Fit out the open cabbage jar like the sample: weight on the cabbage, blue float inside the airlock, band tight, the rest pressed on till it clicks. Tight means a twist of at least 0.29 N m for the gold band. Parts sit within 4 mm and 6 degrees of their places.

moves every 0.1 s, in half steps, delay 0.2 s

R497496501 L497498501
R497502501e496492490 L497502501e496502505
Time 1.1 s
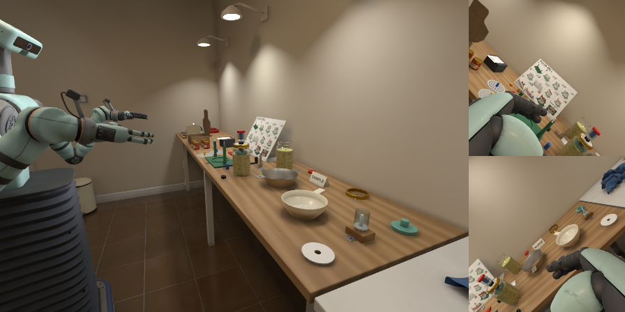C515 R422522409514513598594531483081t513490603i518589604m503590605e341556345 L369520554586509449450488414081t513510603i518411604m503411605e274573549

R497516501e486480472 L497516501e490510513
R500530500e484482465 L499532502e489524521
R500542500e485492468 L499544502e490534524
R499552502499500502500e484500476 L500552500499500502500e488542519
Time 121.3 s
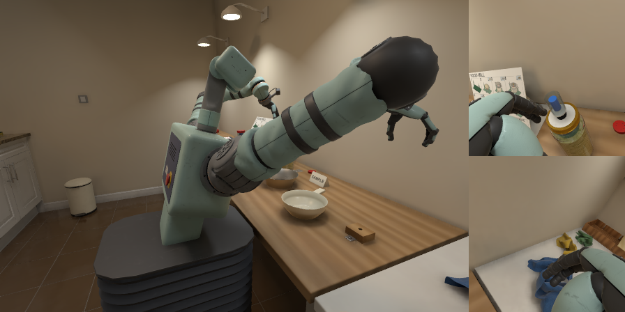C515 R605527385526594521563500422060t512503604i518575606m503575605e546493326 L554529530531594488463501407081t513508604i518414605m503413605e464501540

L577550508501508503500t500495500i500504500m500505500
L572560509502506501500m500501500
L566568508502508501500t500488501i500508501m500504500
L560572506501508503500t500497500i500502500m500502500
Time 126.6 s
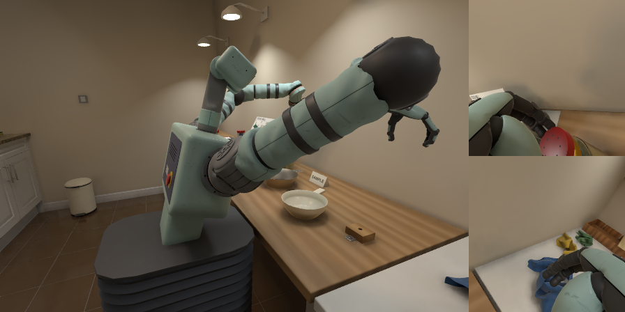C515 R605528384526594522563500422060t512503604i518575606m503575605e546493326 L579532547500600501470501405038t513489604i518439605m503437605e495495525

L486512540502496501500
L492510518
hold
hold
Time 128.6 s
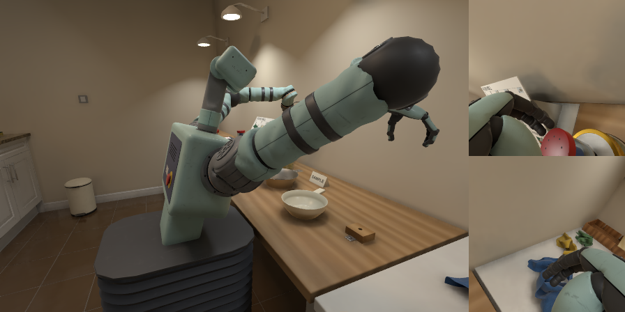C515 R605528385526594522563500422060t512503604i518575606m503575605e546493326 L573539558496600504474503403051t513494605i518431606m503431605e493499529

hold
hold
L496488498499500497500
L494482500495500496500
L494484500493500495500
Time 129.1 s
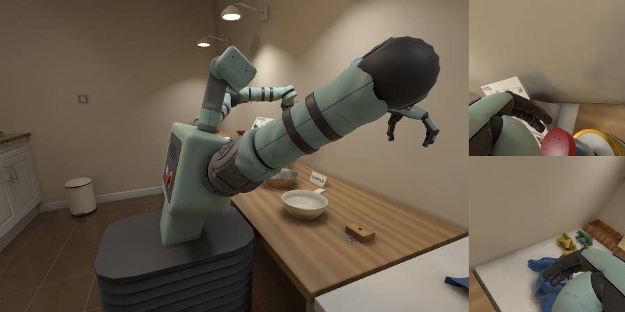C515 R605528385526594522563500422060t512503604i518575606m503575605e546493326 L573539558496600504474503403054t513495605i518428606m503428605e492498529

L494488500493500495500
hold
hold
Lt500496500i500501500m500503500
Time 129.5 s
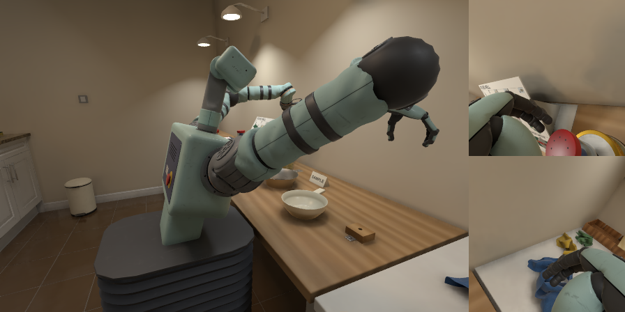C515 R605528385526594522563500422060t512503604i518575606m503575605e546493326 L573537558500600500474500403054t513495605i518428606m503428605e491498530

Lt500494500i500503500m500505500
hold
Lt500495500i500504500m500505500
Lt500496500i500504500m500505500
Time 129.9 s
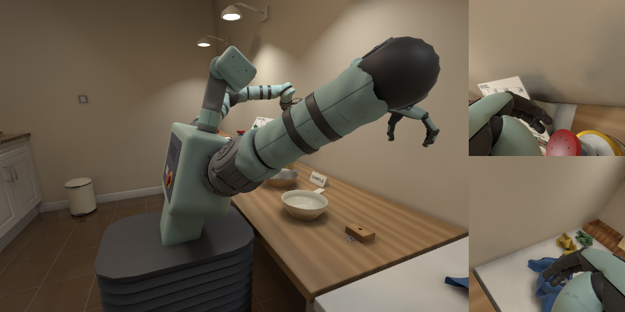C515 R605528385526594522563500422060t512503604i518575606m503575605e546493326 L573537558500600500474500403047t513490605i518430606m503432605e491498530

Lt500496500i500504500m500505500
Lt500496500i500505500m500505500
Lt500496500i500506500m500505500
Lt500496500i500506500m500505500
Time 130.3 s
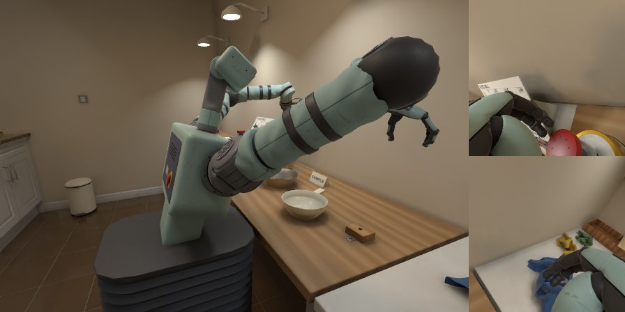C515 R605528385526594522563500422060t512503604i518575606m503575605e546493326 L573537558500600500474500403038t513486605i518434606m503437605e491498530

Lt500496500i500506500m500505500
Lt500496500i500507500m500505500
Lt500496500i500507500m500505500
Lt500496500i500507500m500505500
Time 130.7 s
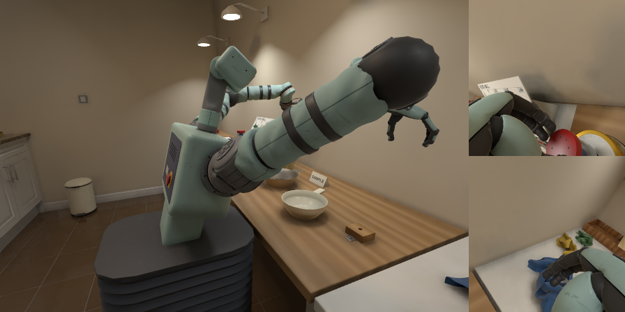C515 R605528385526594522563500422060t512503604i518575606m503575605e546493326 L573537558500600500474500403027t513481605i518441606m503443605e491498530

Lt500495500i500507500m500505500
Lt500495500i500507500m500505500
Lt500495500i500507499m500505500
Lt500495500i500507499m500505500
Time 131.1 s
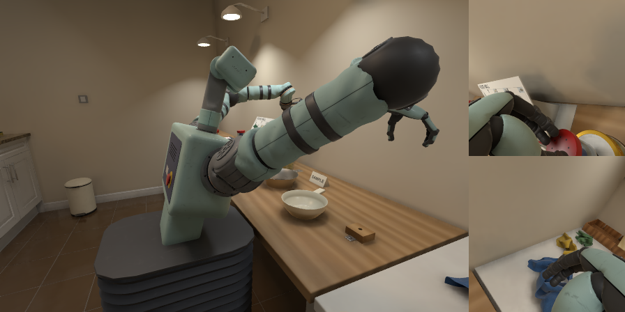C515 R605528385526594522563500422060t512503604i518575606m503575605e546493326 L573537558500600500474500403015t513477605i518450606m503449605e491498530

Lt500495500i500507500m500505500
Lt500495500m500505500
Lt499495500m500505500
L496498498t499495500
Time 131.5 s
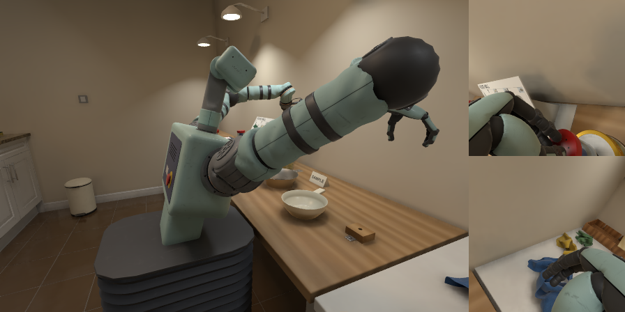C515 R605528385526594522563500422060t512503604i518575606m503575605e546493326 L573537558500600500474500403003t513471605i518457605m503455605e491498530

L496504498t500494500
L498510499t500497500
L499514502t501494498i499504499m500502499
L500522504t501494498
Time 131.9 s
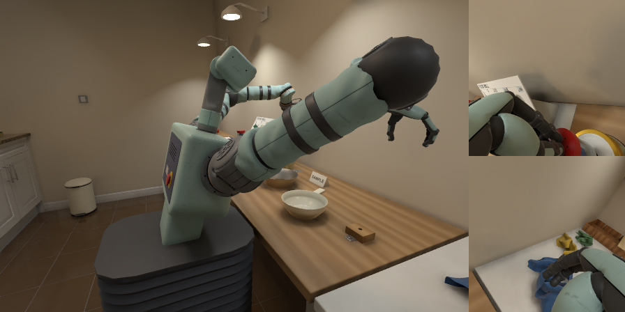C515 R605528385526594522563500422060t512503604i518575606m503575605e546493326 L573538558500600500474500403000t512467605i518458605m503458605e491498530

L501530507t501490496i499507497m501503498
L502536510t501489496i499508497m501503499
L504534512
Lm500503499
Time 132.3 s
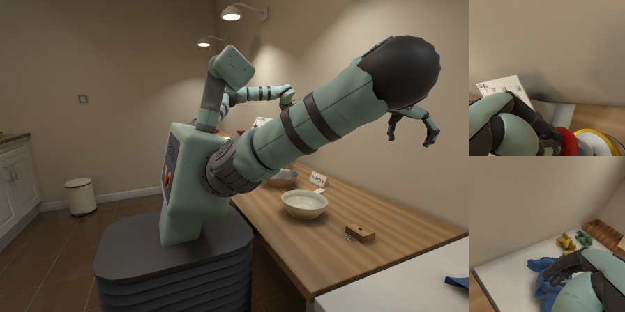C515 R604527383527594522563500422060t512503604i518575606m503575605e546493326 L573538558501600500474500404000t512465604i518459605m504459605e492500530

hold
hold
L500522511
L497512507
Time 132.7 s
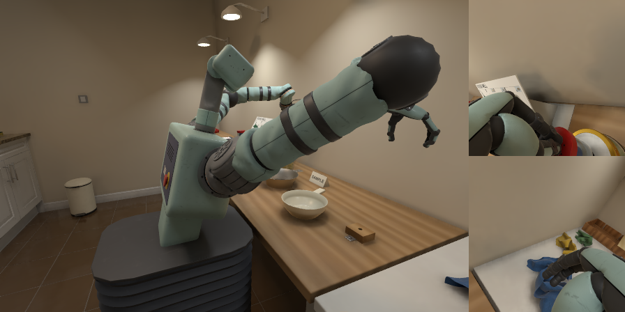C515 R605528383526594522563500422060t512503604i518575606m503575605e547493327 L573538558501600500474500404000t511465604i518460605m504460605e492500530

L495502507
L494496504
Lt502490497i499505498m500502499
L494500500t502491497
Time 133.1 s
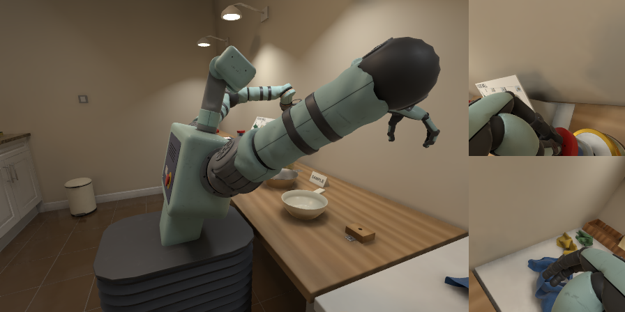C515 R606528385526594522563500422060t512503604i518575606m503575605e546493326 L573538558500600499474499403000t511465604i518460605m504460605e491499530

L496510500
L500524504t502492497i500505498m500501499
L503536508t502492497
L504546512t502492497i500506498
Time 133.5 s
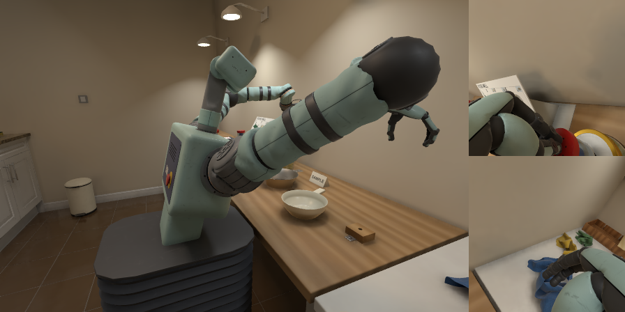C515 R605527384527594522563500422060t512503604i518575606m503575605e546493326 L573538558501600500474500403000t512464604i517459605m503460605e491499530

L505548515t502491497i499507497m501503499
L505548515
hold
hold
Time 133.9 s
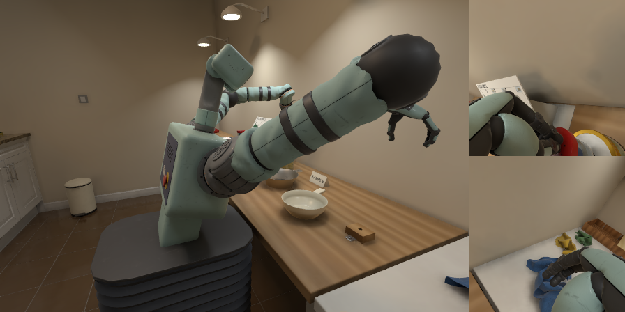C515 R604527383527594522563500422060t512503604i518575606m503575605e547493327 L573538558501600500474501404000t511464603i518459605m504459604e492500530

R506500511 L506508511499500502500
hold
hold
hold
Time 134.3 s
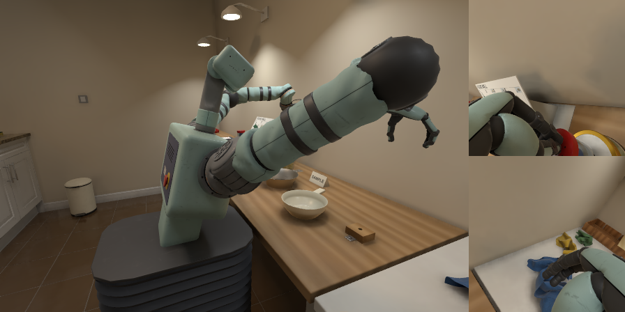C515 R605528385526594521563500422060t512503604i518575606m503575605e547493327 L574538559501600500473500404000t511464604i518459605m504460605e493500530

hold
hold
hold
L498510504
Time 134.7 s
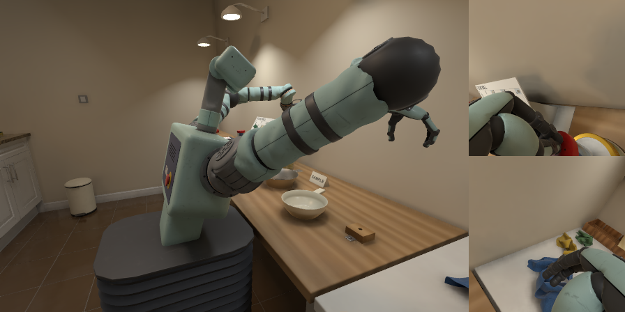C515 R605528384526594522563500422060t512503604i518575606m503575605e546493326 L574538559501600500473500404000t511464604i518459605m504460605e492500530

hold
L497506503500500500500
L493498501
L491484496499500497500t502492497i499505498m500501499
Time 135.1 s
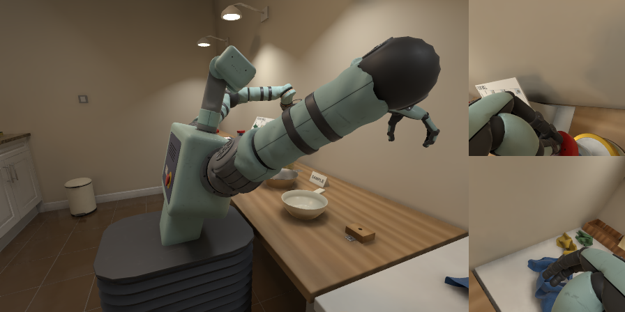C515 R605528384526594522563500422060t512503604i518575606m503575605e546493326 L574538559501600500473500404000t511463604i518459605m504460605e492499530

L489466485496500488500t502501499i500497500m499494500
R496498498 L482450466495500481500t501502500i499496500m499495500
L474444448493500475500t501511501i500489500m500489501
L471448434492500473500t501516501i500484500m500486500
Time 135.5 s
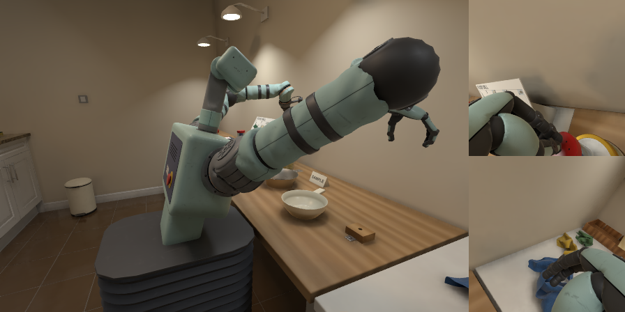C515 R605528385526594521563500422060t512503604i518575606m503575605e546493326 L572532556509600498474500404000t512465603i518457605m503456605e486497531

L470464422493500475500t501519501i500481500m500482500
L471478425492500482500t500520500i500480500m500481500
L477490441493500486500t500520500i500481500m500481500
L486496462495500491500
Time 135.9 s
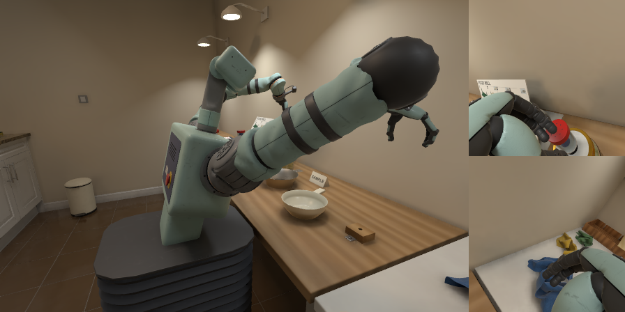C515 R605528385526594522563500422060t512503604i518575606m503575605e546493326 L567524540527596493474501404033t513483605i518438605m503438605e475495534

R498498499 L492498482
Lm500497500
L498498499500500500500
L498498499
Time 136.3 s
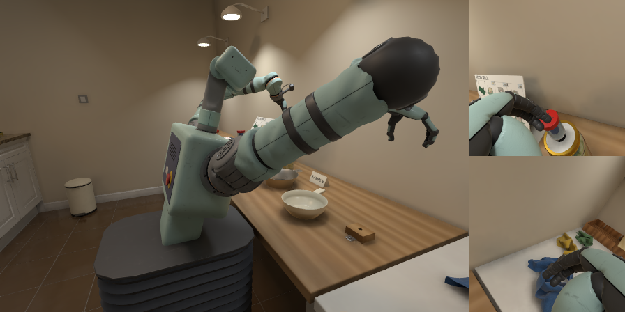C515 R605528385526594522563500422060t512503604i518575606m503575605e546493326 L565523535531595491474500404060t513497604i518425605m503425605e473495535

hold
L500500504501500503500t500495500i500505500m500505500
L505504519503500508500t500489500i500510500m500510500
L513510536503500514500t500488500i500512500m500512500
L519514553504500521500t500489500i500512500m500512500
L522518566509500525500t500490500i500512500m500512500
